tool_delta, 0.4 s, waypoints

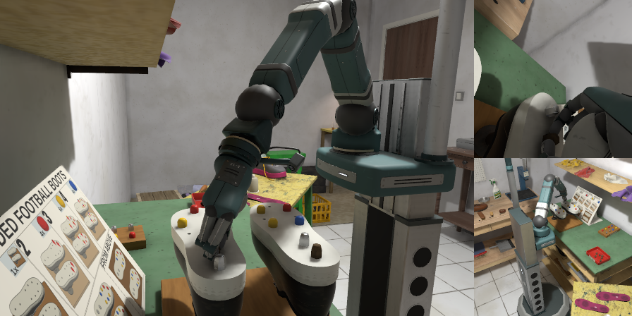R -34 228 455, -27 96 7, -26 0 -97, 3, tips 19 33 107, 19 58 108, 7 44 67. Base. Camera 409, 0 19 98, 100 -1 0

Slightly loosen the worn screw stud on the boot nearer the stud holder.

R501499501500500500504t500496500i499503500m500500501 B500500500
